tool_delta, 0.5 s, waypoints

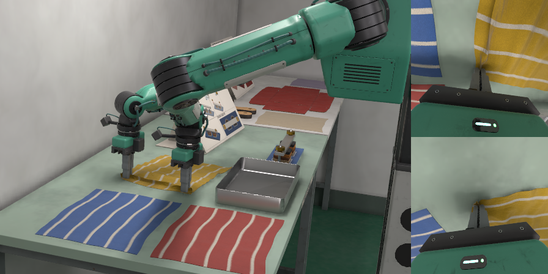R -194 600 1731, 0 100 -1, 41 1 91, 2. L -20 600 1644, 0 100 1, 40 -1 92, 3. Base. Camera 614, 2 26 96, 100 -6 0

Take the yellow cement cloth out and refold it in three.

R500505496500500500499 L500504495501500500499 B500500500
